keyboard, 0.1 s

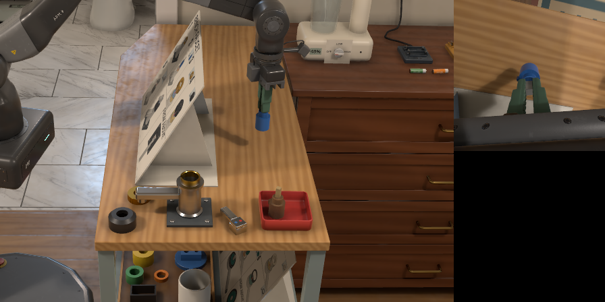R 132 899 1598, 0 100 0, 33 0 -94, 9. Base. Camera 1031, 3 54 84, 100 -5 0

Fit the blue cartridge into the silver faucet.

> a2 r6 s24 q5 x9
